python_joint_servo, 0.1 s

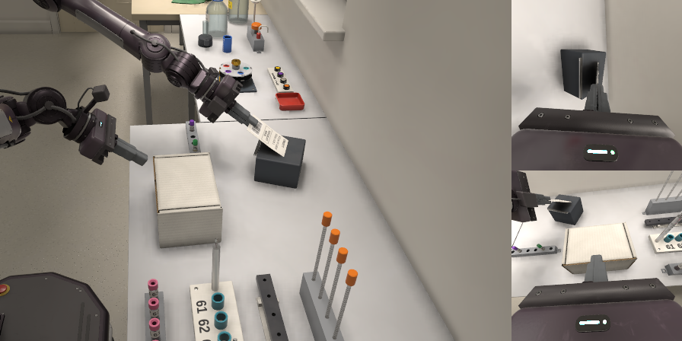R joints 24 38 -101 107 69 -53 -143, 399 -106 164, 79 -1 -62, -1 -100 0, 0. L joints 26 15 -48 59 0 -15 -55, 666 61 133, 78 -32 -54, 50 -21 84, 0. Torso joints 943. Base. Camera 432 -951 776, 19 77 -60, 98 -19 7
right.servo_j([0.417, 0.664, -1.761, 1.862, 1.198, -0.920, -2.497])
right.gripper.move(0.000)
left.servo_j([0.458, 0.267, -0.843, 1.037, -0.005, -0.267, -0.960])
left.gripper.move(0.000)
torso.move(0.943)
base.move(0.000, 0.000, 0.000)

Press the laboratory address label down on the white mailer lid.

right.servo_j([0.418, 0.664, -1.759, 1.861, 1.195, -0.921, -2.495])
left.servo_j([0.450, 0.306, -0.828, 1.139, -0.031, -0.335, -0.947])
left.gripper.move(0.004)
